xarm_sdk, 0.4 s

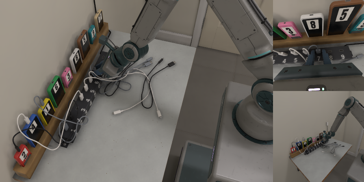R 646 -92 53, 69 1 -72, 1 -100 0, 25. Base. Camera 281 528 891, 18 -55 -81, -95 -31 -1
arm.set_servo_cartesian([646.4, -92.1, 52.7, -179.8, -44.0, 0.6])
arm.set_gripper_position(193)
base.move(0.0, 0.0, 0.0)

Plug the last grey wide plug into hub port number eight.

arm.set_servo_cartesian([630.0, -93.3, 60.6, -179.9, -44.0, 0.7])
arm.set_gripper_position(224)
